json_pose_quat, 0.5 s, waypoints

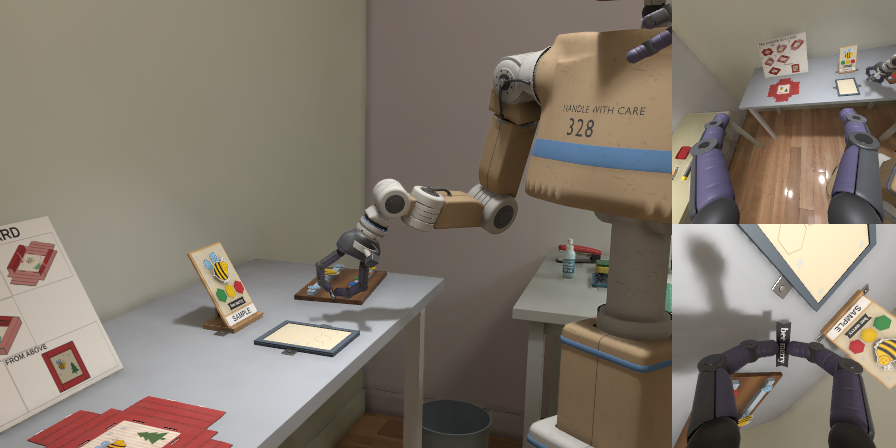R 367 -454 60, 40 -34 -85, 86 -18 48, 8, tips 0 -14 131, 0 11 131. L 347 237 537, 67 -58 -46, -71 -67 -21, 126, tips 0 75 146, 0 -74 147. Base. Camera 1108 801 484, -51 -84 -19, -86 52 0
{"right": {"position": [0.367, -0.454, 0.060], "rotation": [0.265, 0.766, 0.582, 0.061], "gripper": 0.008, "thumb": [0.000, -0.014, 0.131], "index": [0.000, 0.011, 0.131]}, "left": {"position": [0.347, 0.237, 0.537], "rotation": [0.119, 0.761, -0.390, 0.505], "gripper": 0.126, "thumb": [0.000, 0.075, 0.146], "index": [0.000, -0.074, 0.147]}, "base": [0.000, 0.000, 0.000]}

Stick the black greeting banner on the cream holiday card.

{"right": {"position": [0.394, -0.395, 0.051], "rotation": [0.142, 0.859, 0.485, 0.083], "gripper": 0.000, "thumb": [0.000, -0.011, 0.128], "index": [0.000, 0.007, 0.129]}, "left": {"rotation": [0.119, 0.761, -0.391, 0.505]}}
